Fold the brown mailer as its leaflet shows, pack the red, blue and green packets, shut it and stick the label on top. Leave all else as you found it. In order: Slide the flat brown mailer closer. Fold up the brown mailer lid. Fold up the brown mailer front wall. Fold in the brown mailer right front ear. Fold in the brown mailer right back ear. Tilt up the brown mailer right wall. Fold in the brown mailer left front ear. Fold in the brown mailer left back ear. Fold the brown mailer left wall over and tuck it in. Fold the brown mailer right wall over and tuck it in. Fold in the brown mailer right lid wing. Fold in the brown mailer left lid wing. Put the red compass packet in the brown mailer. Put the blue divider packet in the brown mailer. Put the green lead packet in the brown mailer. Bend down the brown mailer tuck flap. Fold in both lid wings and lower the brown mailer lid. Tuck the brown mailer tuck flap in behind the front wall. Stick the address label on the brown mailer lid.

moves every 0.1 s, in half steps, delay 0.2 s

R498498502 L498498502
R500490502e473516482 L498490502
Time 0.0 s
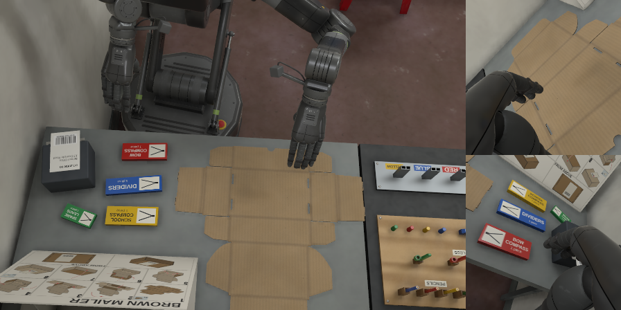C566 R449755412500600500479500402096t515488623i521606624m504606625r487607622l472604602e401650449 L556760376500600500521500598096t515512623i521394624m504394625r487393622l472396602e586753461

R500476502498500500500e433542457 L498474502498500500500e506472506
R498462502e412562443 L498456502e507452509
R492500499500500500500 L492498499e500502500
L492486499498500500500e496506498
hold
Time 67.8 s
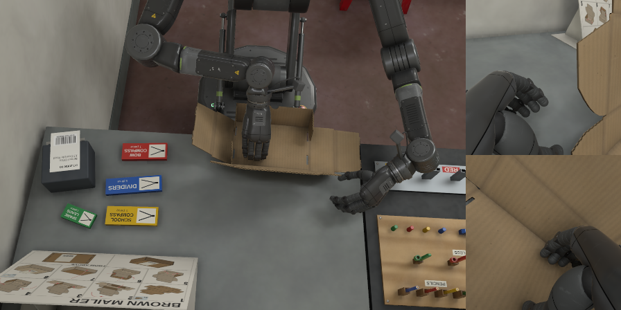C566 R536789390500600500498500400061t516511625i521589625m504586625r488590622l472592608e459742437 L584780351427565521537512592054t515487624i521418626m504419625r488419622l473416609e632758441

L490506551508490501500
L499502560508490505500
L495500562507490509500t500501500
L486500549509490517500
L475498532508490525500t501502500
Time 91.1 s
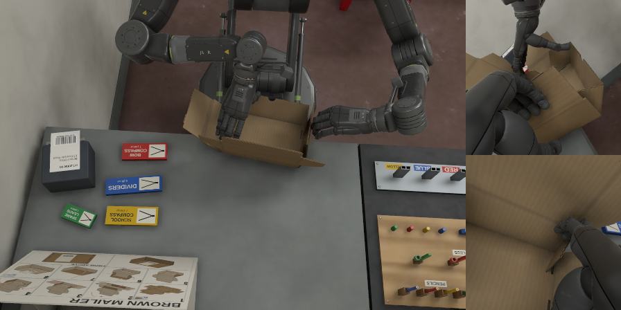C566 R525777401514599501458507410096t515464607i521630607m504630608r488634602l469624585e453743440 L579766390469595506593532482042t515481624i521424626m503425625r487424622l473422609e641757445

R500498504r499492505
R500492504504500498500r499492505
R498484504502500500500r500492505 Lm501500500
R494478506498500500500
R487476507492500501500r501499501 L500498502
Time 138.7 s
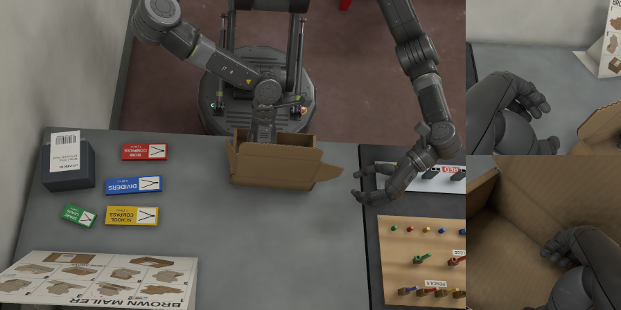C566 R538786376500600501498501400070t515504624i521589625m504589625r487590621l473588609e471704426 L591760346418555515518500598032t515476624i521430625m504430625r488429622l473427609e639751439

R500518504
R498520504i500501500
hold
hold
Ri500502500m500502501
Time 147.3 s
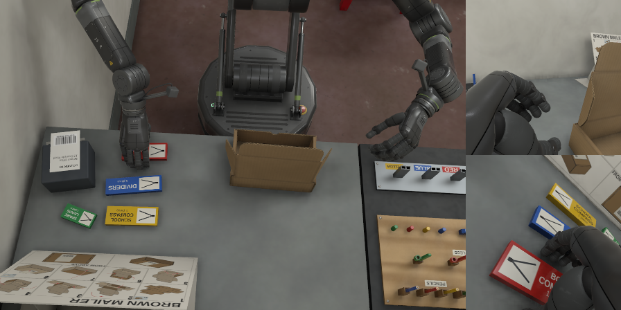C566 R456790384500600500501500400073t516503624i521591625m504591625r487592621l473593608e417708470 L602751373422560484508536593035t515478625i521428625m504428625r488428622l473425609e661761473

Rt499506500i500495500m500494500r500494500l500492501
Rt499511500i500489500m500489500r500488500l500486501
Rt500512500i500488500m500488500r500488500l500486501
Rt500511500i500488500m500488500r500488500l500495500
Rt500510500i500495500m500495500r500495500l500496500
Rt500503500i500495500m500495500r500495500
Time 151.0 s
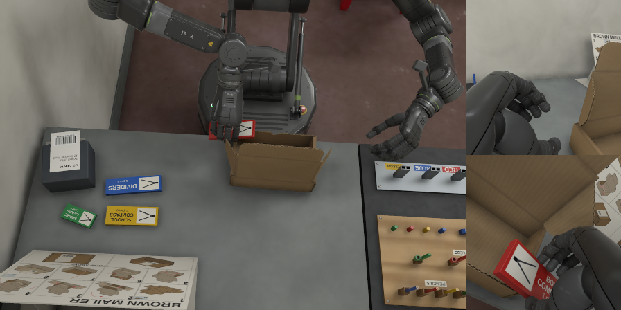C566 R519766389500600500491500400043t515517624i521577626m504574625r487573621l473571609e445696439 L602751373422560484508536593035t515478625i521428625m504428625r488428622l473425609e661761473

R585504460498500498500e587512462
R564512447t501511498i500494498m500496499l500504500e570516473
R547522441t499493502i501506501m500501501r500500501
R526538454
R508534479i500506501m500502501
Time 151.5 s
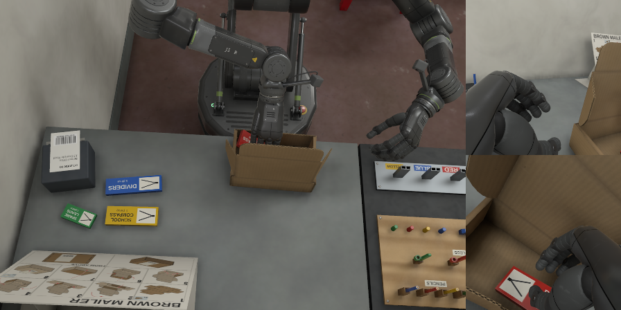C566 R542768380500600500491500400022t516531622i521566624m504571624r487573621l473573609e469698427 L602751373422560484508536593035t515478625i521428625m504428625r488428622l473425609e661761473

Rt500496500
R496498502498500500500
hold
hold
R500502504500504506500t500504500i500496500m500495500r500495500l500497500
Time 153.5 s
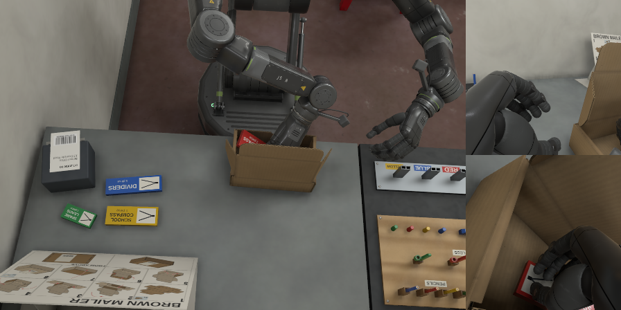C566 R544784379458590507470493405010t515534624i521560625m504559625r487561622l472563609e501715424 L602751373422560484508536593035t515478625i521428625m504428625r488428622l473425609e661761473

R498500502
R498502502500500498500e494514502
R498502502498498494500e488520501
R500502500499498490500t500498501e482520501
R500504500499500486500
R500504498499500484500e476518500
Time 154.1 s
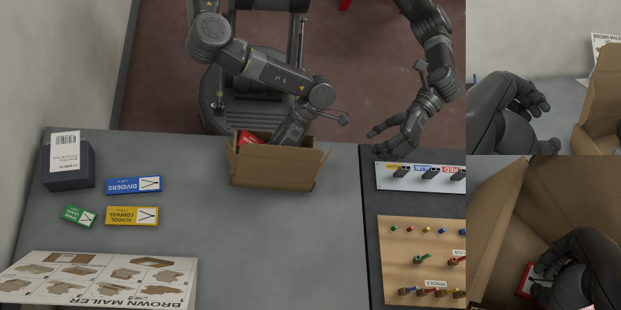C566 R545784379460591507470494405011t514534624i521561626m504560625r487561622l472563609e499717424 L602751373422560484508536593035t515478625i521428625m504428625r488428622l473425609e661761473

R500504500497500482500t502498500
R498506500496498478500t501499500m500500501e464524501
R498508500496498476500t500501500r500502501
R496510500498498476500t500501500
R494512502498498478500r500504502
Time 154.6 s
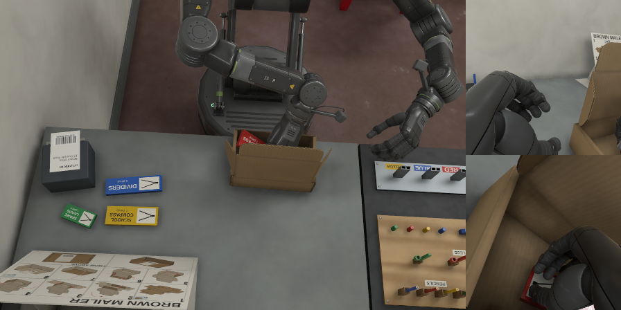C566 R546784378475597504471496405013t515532625i521561626m504560625r487558620l472563609e492721424 L602751373422560484508536593035t515478625i521428625m504428625r488428622l473425609e661761473

R494514502498498478500r500505502
R496516500498496480500r500506503
R498518498499494482500r500507503
R506516496501492486500m500501500
R512514495501488490500r499509504
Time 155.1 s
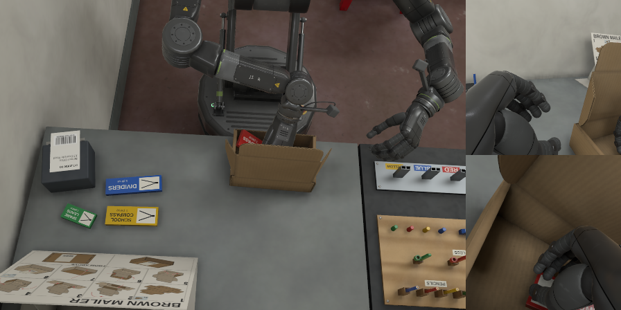C566 R547785377492600501473498404012t515533625i521561626m504560626r488555618l472563609e483724425 L602751373422560484508536593035t515478625i521428625m504428625r488428622l473425609e661761473

R517510491499486492500r499510505
R517506491499486492500r498510505
R517504493498486494500m500499500r498510505
R515502493500488496500r498508503
R510498497500492496500r500498499
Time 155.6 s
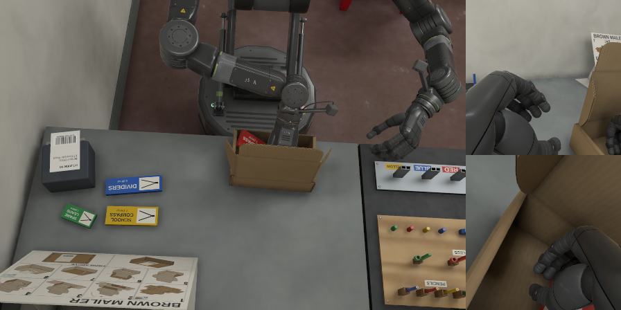C566 R551787375498600500483500402013t515533625i521561626m504561626r488561621l472563609e482725425 L602751373422560484508536593035t515478625i521428625m504428625r488428622l473425609e661761473

R504496500r501494498
R500496502498498498500r501493498
hold
hold
hold
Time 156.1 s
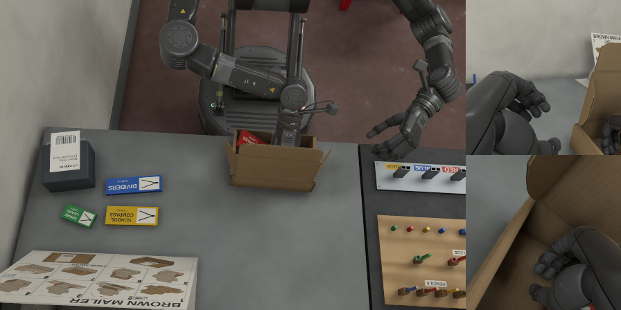C566 R553787373500600500489500401012t515533625i521561626m504560626r487562622l472563609e481726426 L602751373422560484508536593035t515478625i521428625m504428625r488428622l473425609e661761473

hold
hold
R498498502
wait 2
R496498504502504504500t500495500i500504500m500505500r500505500l500505500
R492498503503510508500t500490500i500510500m500511500r500509499l500509500
R492498501505518514500t500485500i500515500m500514500r500515500l499514500
R488500501507524519500t500483500i500517500m500515500r501512500l500515500
R488498503506524521500t500482500i500518500m500517500r500515501l500519499
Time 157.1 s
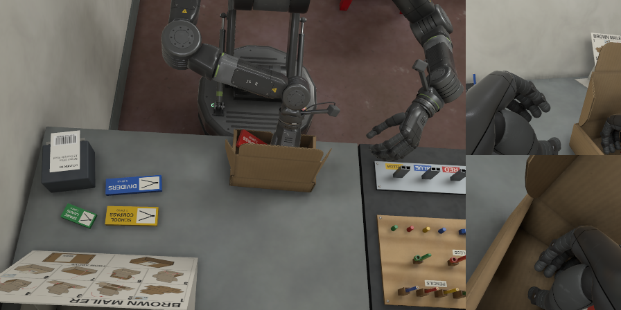C566 R553787374497600501486501401020t515529625i521564626m504565626r487565622l472567609e483726425 L602751373422560484508536593035t515478625i521428625m504428625r488428622l473425609e661761473

R488498503506524521500t500481500i500518500m500518500r500516500l501515499
R488498501506524521500t500481500i500518500m500520500r500519500l501514497
R486498501506526521500t500482499i500517499m500519500r500518499l500512495e554512504
R486500503506526521500m500513499l500510495
R488500503507524519500r500509499
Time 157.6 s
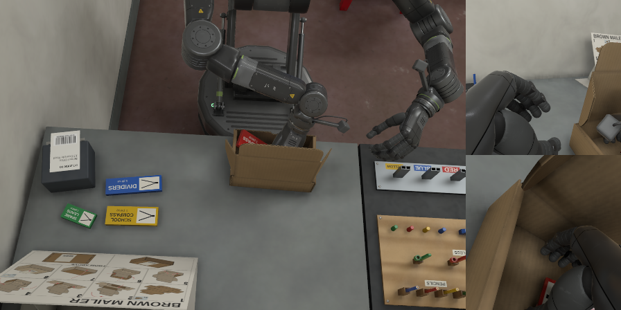C566 R549787374479597510462502407082t515498625i521596626m504595626r488593622l473594607e495725425 L602751373422560484508536593035t515478625i521428625m504428625r488428622l473425609e661761473

R486498503505522518500r500505500l499506497
R484500503505520516500t500499500
R482500503503514512500
R480500504502506506500
R476500504500502502500
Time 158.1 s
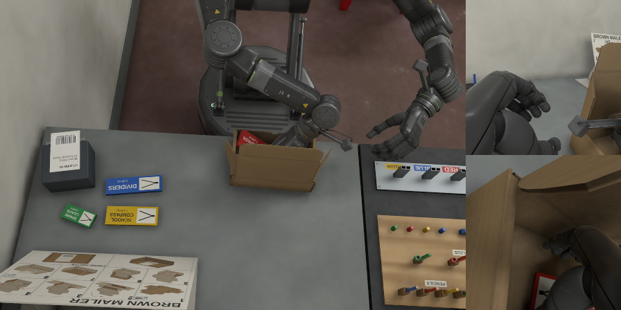C566 R545787375467592521444499417096t515490624i521604625m504604625r487605622l472603603e507727427 L602751373422560484508536593035t515478625i521428625m504428625r488428622l473425609e661761473

R476500504
R480500504
R486500505
hold
R496498502
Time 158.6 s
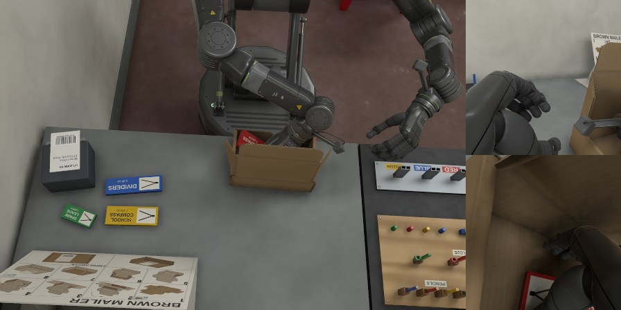C566 R540788375466591522443498418096t515490624i521604625m504604625r487605622l472603603e504727426 L602751373422560484508536593035t515478625i521428625m504428625r488428622l473425609e661761473

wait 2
R500498502t500507501i500495501m500494501r500495500l500496502
R502498500502498502500t500513501i500489501m500488501r500489500l500492504
R504498500t500513501i500488500m500488500r500488500l500492504
R504498498502496502500t500498500i500490499m500489499r500488500l500497502
R504498498500496502500t501493499i500492500m500495500r500490500l500496502
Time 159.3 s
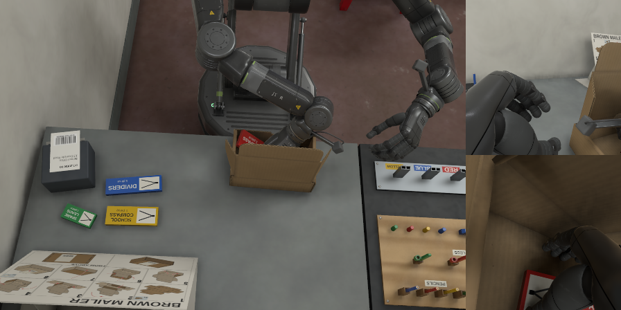C566 R539788375465591522443498418090t515494624i521598626m504599626r488600622l472600605e504728426 L602751373422560484508536593035t515478625i521428625m504428625r488428622l473425609e661761473

R506496498502494502500t500498499i500501500m500499500r500495500l501493502
R506496498502492502500t500510501i500498500m500499500r500497500l500493502
R506498500502490502500t500504500i500497500m500496500l500497501
R504498502504490502500t500505499i500496500l500498500
R502496504504490502500t500506499
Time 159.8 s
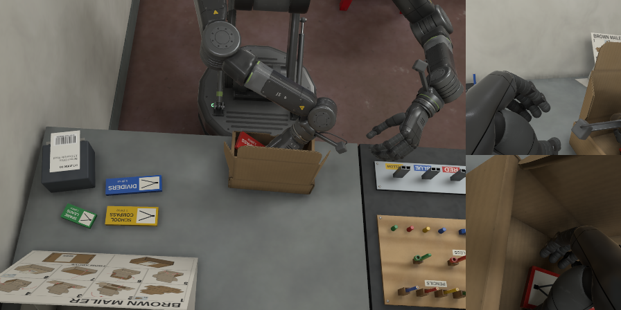C566 R541788374462590522447499415076t515499625i521589626m504590625r488587622l473589609e506727427 L602751373422560484508536593035t515478625i521428625m504428625r488428622l473425609e661761473

R495492508504492502500t500508499
R491490511502494502500t500502500i500497500m500498500
R487488511502498502500t500507500i500494499m500496499
R487490511t501511500i500492499m500495499
R487490509502500502500t500501500i500502500m500501500
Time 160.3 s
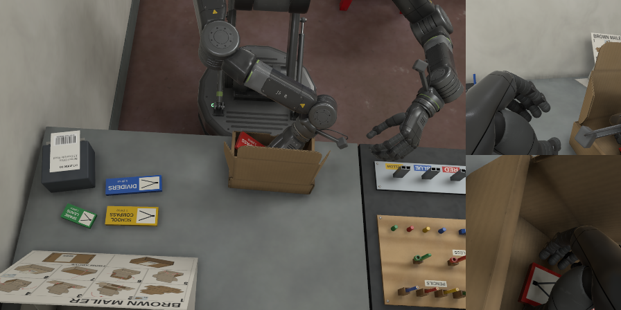C566 R541787375459588522454500411062t515507624i521585626m504585625r488586622l473587609e505727426 L602751373422560484508536593035t515478625i521428625m504428625r488428622l473425609e661761473

R489492507
R494494504500500502500
Ri500502500
hold
hold
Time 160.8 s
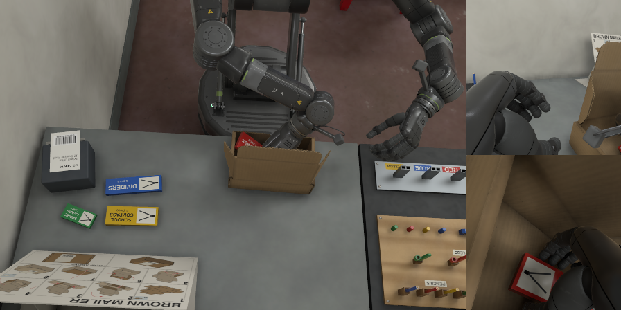C566 R538785377457587522454500411060t515509625i521584625m504584625r488586622l473587609e502726426 L602751373422560484508536593035t515478625i521428625m504428625r488428622l473425609e661761473

R500500504500496502500t500505500i500494500m500494500r500495500l500493500
R500500504500494504500t500511500i500489500m500489500r500489500l500488500
R500500504500492504500t500511500i500489500m500489500r500489500l500494500
R500498504500492504500t500503500i500499500m500499500l500496500
Rt501508498i500498499m500500499r500499500l500498500
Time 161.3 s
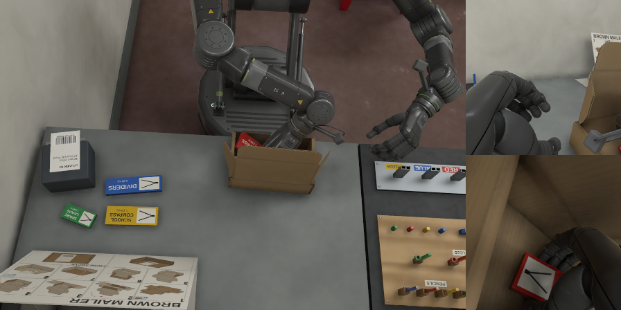C566 R538786377454587521457499410048t515515625i521577625m504578625r488579622l473578609e502726426 L602751373422560484508536593035t515478625i521428625m504428625r488428622l473425609e661761473

Rt501515497i500496499m500499499r500498499
R502498500t500516497i500493499m500497499
R504496498500498498500t500515498i500491499m500494499l500498500e506510504
R508494499498496496500t499515498i500490499r500498500l500497500e502510504
R508494499498494494500
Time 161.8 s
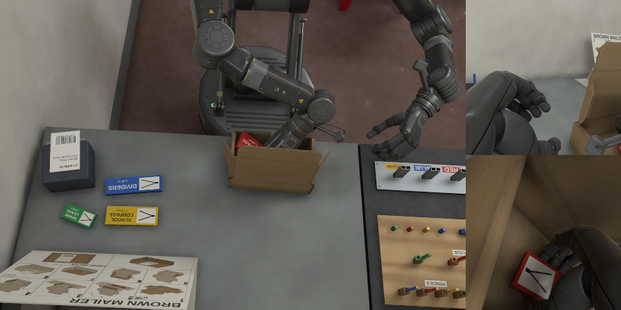C566 R539786377453586520459498409045t516517624i521577625m504578625r487577622l473576609e502726426 L602751373422560484508536593035t515478625i521428625m504428625r488428622l473425609e661761473

R510496497495492488500
R512496495494488479500
R512500495492486473500
R512502497492486471500
R512502497492484469500
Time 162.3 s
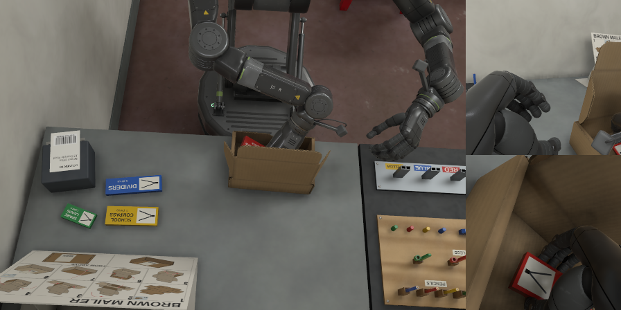C566 R542785376460590514465499406045t515516624i521576625m504577625r487577622l473573609e499727426 L602751373422560484508536593035t515478625i521428625m504428625r488428622l473425609e661761473

R512502495492484469500
R511504493492484469500
R510506495492484467500
R508506497494486471500e455512507
R506504498496488478500
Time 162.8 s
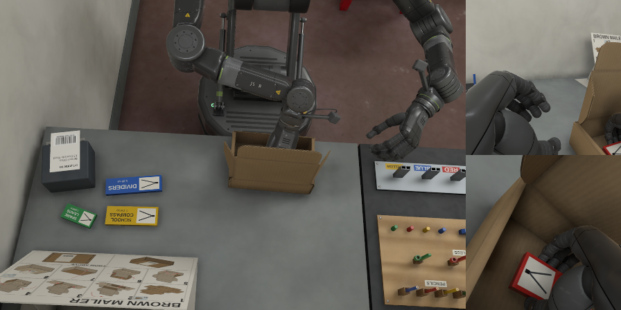C566 R547787373487599503481500402045t515516624i521576625m504577625r487577622l473573609e486730426 L602751373422560484508536593035t515478625i521428625m504428625r488428622l473425609e661761473

R506504498497492484500
R504504500499496490500
R500504500500498494500
hold
R498500502500500498500
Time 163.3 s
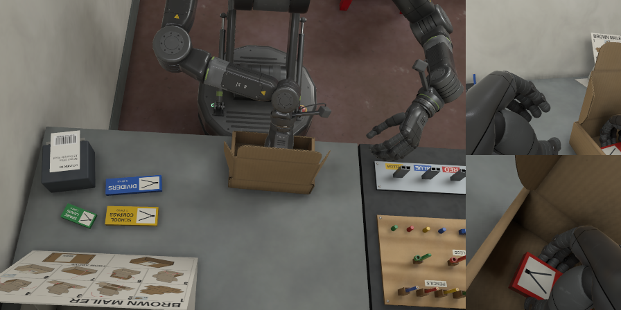C566 R550789372503600500488500401045t515516624i521576625m504577625r487577622l473573609e478733428 L602751373422560484508536593035t515478625i521428625m504428625r488428622l473425609e661761473

Rr501497499
hold
hold
R500498502t500508499i500496499m500498500r500499500
R500496502t500501500i500501500m500500501r499500500
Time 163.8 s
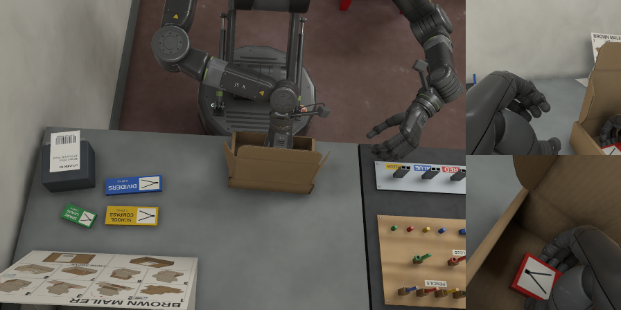C566 R550789372504600500489500401045t515516624i521576625m504576625r488577621l473573609e477733428 L602751373422560484508536593035t515478625i521428625m504428625r488428622l473425609e661761473

R500492502t500499500m500501500r500501500l500501500
R498482502t500499500i500502500m500502500r500502500l500502500
R498456504t500498500i500502500m500502499r500503500l500503500
R498430506t500498500i500503500m500503500r500504500l500504500
R491418511t500492500i500508500m500508500r500508500l500513500e488458493
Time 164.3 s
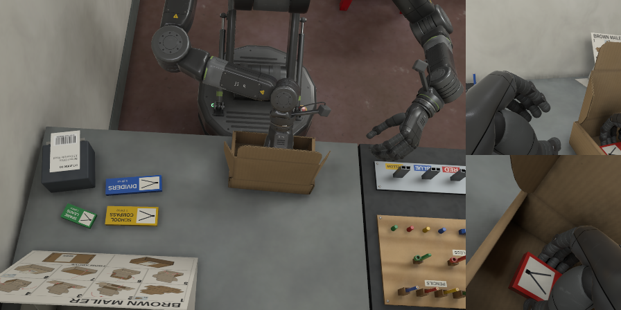C566 R550787372504600500489501401049t515514624i521578625m503578625r488578621l473574609e477733428 L602751373422560484508536593035t515478625i521428625m504428625r488428622l473425609e661761473

R478420520500500502500t500492500i500510500m500509500r500509500l500515500e476456496
R453438541500498504500e449468506
R431460557500496504500e427482516
R415474562502496504500e414488528
R407478559502498504500e411488535
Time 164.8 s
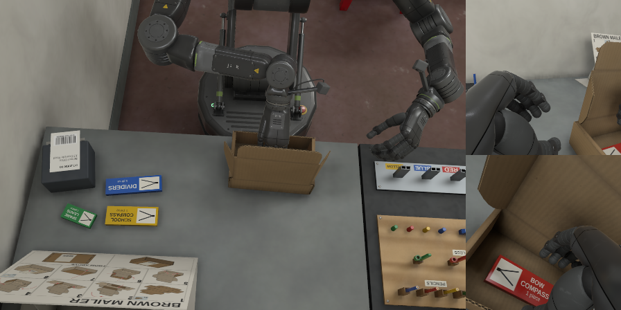C566 R543769379502600500490500401067t515506624i521588625m503588625r487589622l472591609e470724427 L603751373421560484508536593035t515478625i521428625m504428625r488428622l473425609e661761473

R396486546e404490547
R391496530e403494557
R387500515502498500500e405494565
R385498503e412492570
R391498482500496500500e429492565
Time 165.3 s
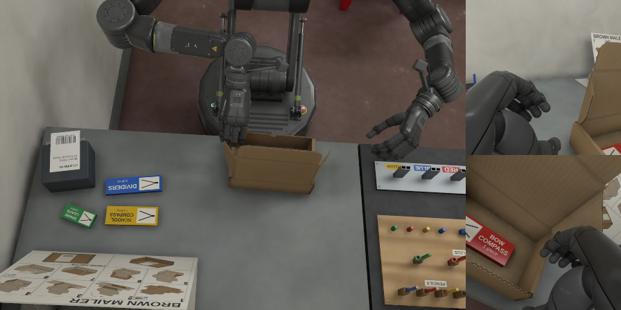C566 R517765390500600500491500400068t515505624i521589625m503588625r487589621l473591609e446721438 L602751373422560484508536593035t515478625i521428625m504428625r488428622l473425609e661761473

R397498462500492500500e443492558
R399502450500492500500e456492549
R398500444500492500500
R398500444500492500500
R400500446498492500500
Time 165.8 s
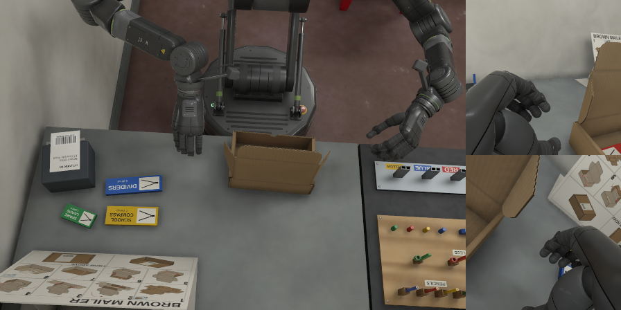C566 R490766381500600500497500400068t515505624i521589625m503588625r487589621l473591609e428719454 L602751373422560484508536593035t515478625i521428625m504428625r488428622l473425609e661761473

R398500444498492502500
R400498444498490502500
R404498447500490500500
R408504449500492500500e505496492
R429522462498494500500
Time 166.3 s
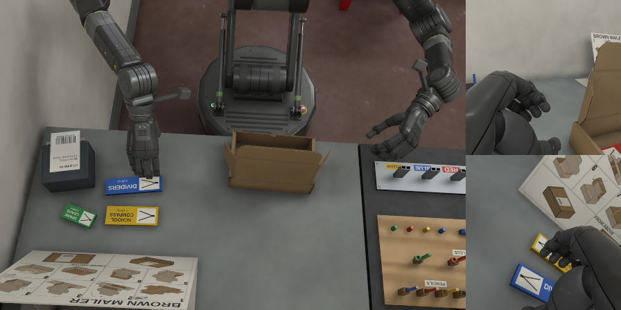C566 R463766366500600500505500400068t515505624i521589625m503588625r487589621l473591609e424718460 L602751373422560484508536593035t515478625i521428625m504428625r488428622l473425609e661761473

R456540477498496502500
R481546491
R494536498
R500520502
hold
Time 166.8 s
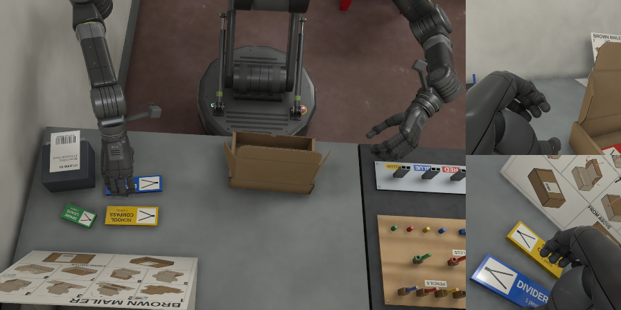C566 R450774358500600500509500400068t515505624i521589625m503588625r487589621l473591609e425721458 L602751373422560484508536593035t515478625i521428625m504428625r488428622l473425609e661761473

R502498502
L500498502
hold
hold
R502498502
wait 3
R502514502
R502534502
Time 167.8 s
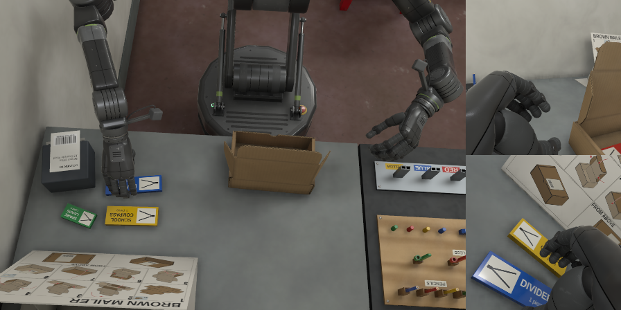C566 R450776359500600500509500400068t515505624i521589625m503588625r487589621l473591609e425722458 L602751373422560484508536593035t515478625i521428625m504428625r488428622l473425609e661761473

R500552504500502500500
R498556504
R500544504
R500528502
hold
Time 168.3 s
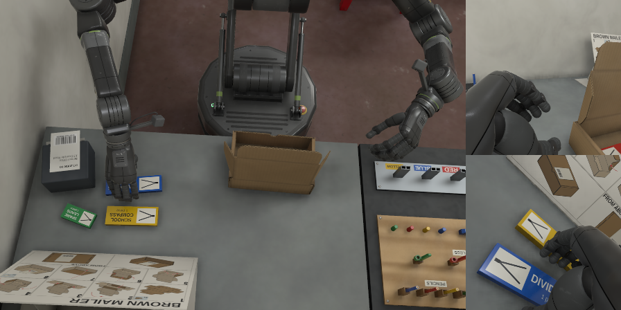C566 R450786359500600500508500400068t515505624i521589625m503588625r487589621l473591609e426726458 L602751373422560484508536593035t515478625i521428625m504428625r488428622l473425609e661761473

R500502502
hold
Rm501500501
Rt500503500i500497500m501497501r500497500l500496501
Rt500509500i500491500m501492500r500491500l500491501
Rt500512500i500488500m500488500r500488500l500488500
Rt500511500i500488500m500488500r500488500l500490500
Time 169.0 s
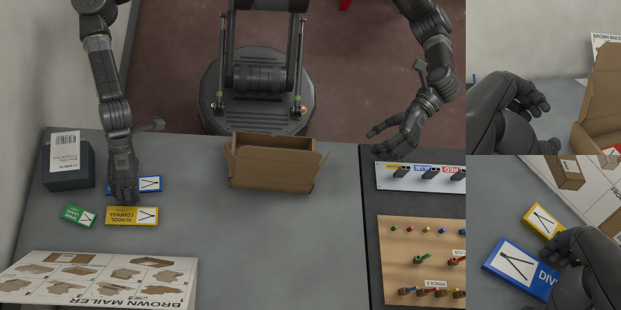C566 R450790359500600500508500400068t515505624i521589625m504588625r487589621l473591609e427727458 L602751373422560484508536593035t515478625i521428625m504428625r488428622l473425609e661761473

Rt500510500i500489500m500489500r500490500l500491499
Rt500508500i500495500m500495500r500495500l500496500
Rt500499500i499500500m499500500r500495500l500496500
Rt500505499i500498499m500500499r500499500l500497500
Rt500510498i500495499m500498499
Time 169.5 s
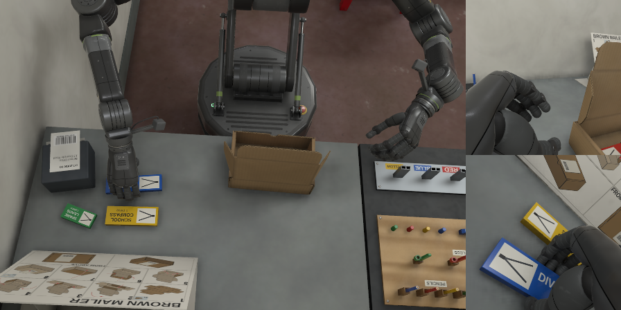C566 R450790359500600500508500400042t515517625i521574626m504574626r487573622l473574609e427727457 L602751373422560484508536593035t515478625i521428625m504428625r488428622l473425609e661761473

Rt501515497i500493499m500497499r500498500
R500498502
R500492502t500514498i500491499m500494499l500498500
R500482502
R500458500r501497499
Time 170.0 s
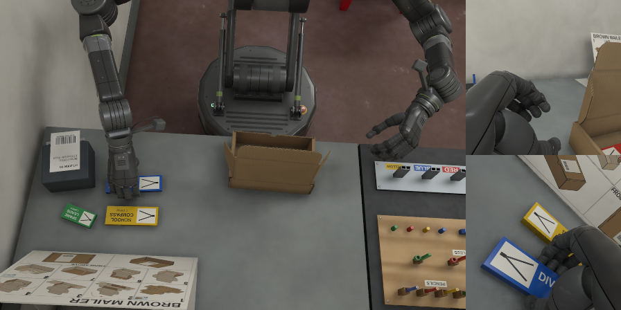C566 R450790359500600500508500400040t516519624i521574625m504574625r487573622l473571609e427727458 L602751373422560484508536593035t515478625i521428625m504428625r488428622l473425609e661761473

R500438500m500496499e494474500
R500434502e492470503
R500444502e496476498
R502466502
R502482500
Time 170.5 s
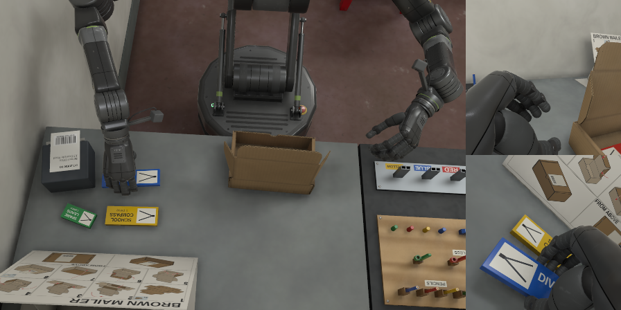C566 R450779359500600500508500400040t516518624i521572625m504573625r488572622l473569609e425723458 L602751373422560484508536593035t515478625i521428625m504428625r488428622l473425609e661761473

hold
hold
hold
R517486515500502500500
R538476529500504500500
R561462545500506500500
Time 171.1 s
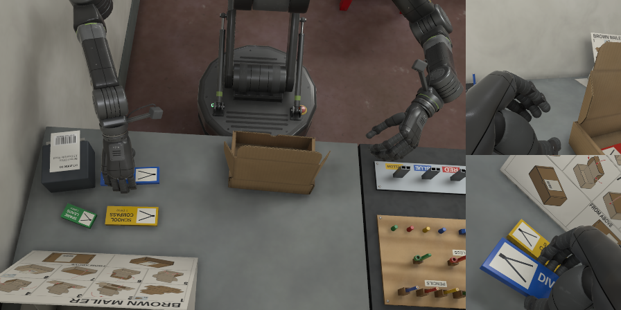C566 R450775359500600500508500400040t516518624i521572625m504573625r488572622l473569609e425721458 L602751373422560484508536593035t515478625i521428625m504428625r488428622l473425609e661761473

R576454554500508500500
R586456559500508500500
R590468559500508500500
R596484559500508500500e507494486
R598496560502508498500e516498477
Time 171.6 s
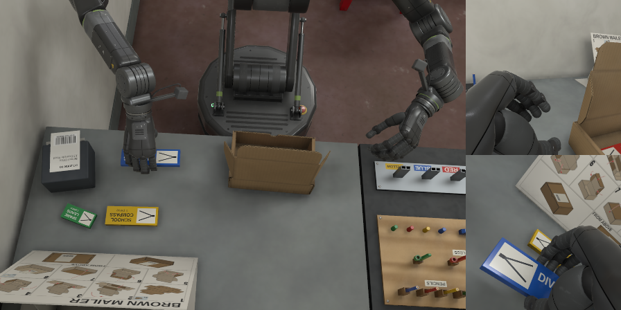C566 R466766370500600500502500400040t516518624i521572625m504573625r488572622l473569609e422718461 L602751373422560484508536593035t515478625i521428625m504428625r488428622l473425609e661761473

R598504560502508498500e522504470
R600504558500508500500t499515497m501496499e531508460
R600506552500508500500e542512449
R605502540500508500500e555512438
R607502518e572510429
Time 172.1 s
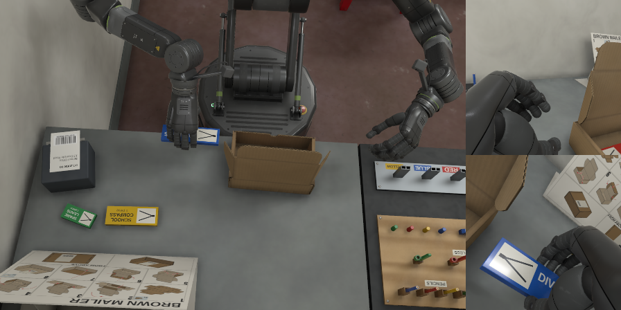C566 R491765385500600500495500400040t516518624i521572625m504573625r488572622l473569609e427719455 L602751373422560484508536593035t515478625i521428625m504428625r488428622l473425609e661761473

R612500499e586508426
R613500487e596508429
R612500482e601506435
R600500474e596504447
R585502460e587504461
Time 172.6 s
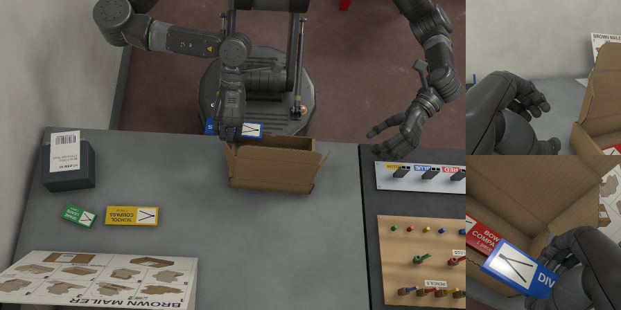C566 R520766389500600500491500400040t515518624i522572625m504573625r488572622l473569609e446721438 L602751373422560484508536593035t515478625i521428625m504428625r488428622l473425609e661761473

R564510447e572506471
R547520439e560508480
R526538450500500498500e541518489
R512554471e524528498
R501562488e512534505
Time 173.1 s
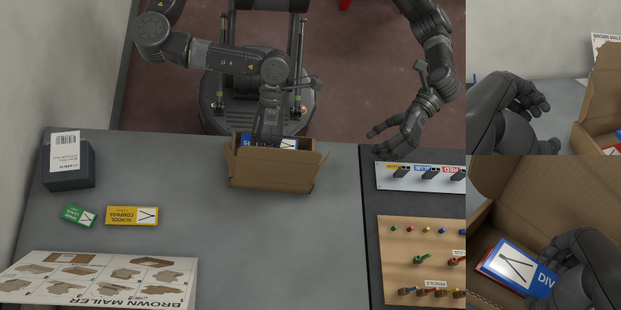C566 R540768379499600500491500400040t515518624i522572625m504573625r488572622l473569609e468723428 L602751373422560484508536593035t515478625i521428625m504428625r488428622l473425609e661761473

R498560496e506530506
R498544500
R498530502
R498514502
hold
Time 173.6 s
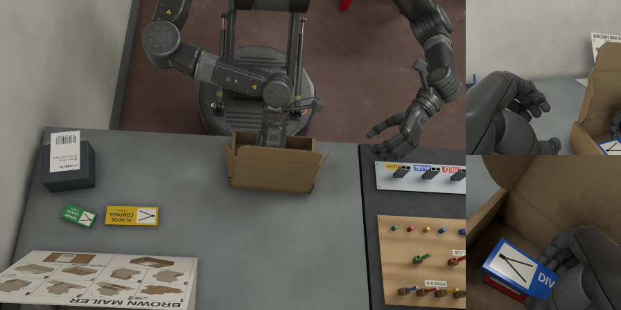C566 R543784373500600500491500400040t515518624i522572625m504573625r488572622l473569609e472730428 L602751373422560484508536593035t515478625i521428625m504428625r488428622l473425609e661761473

R498498502
hold
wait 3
R496498502t501515497r500498500
hold
R496498502
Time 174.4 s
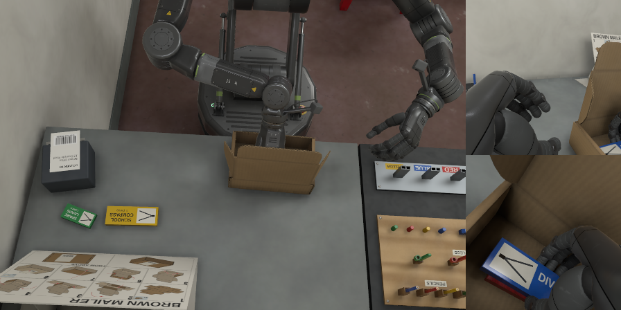C566 R543786373500600500491500400040t515518624i522572625m504573625r488572622l473569609e472731429 L602751373422560484508536593035t515478625i521428625m504428625r488428622l473425609e661761473

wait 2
Rt500511498i499495499m500497499
R498496502t500504500i500498500m500499500r500499500
R498490502t500499500i500501500m500501500r500501500l500501500
R500480502t500499500i500501500m500501500r500502500l500502500
R500456504t500499500i500502500m500502500r500503500l500503500
R497432510t500498500i500502500m500503500r500503500l500503500
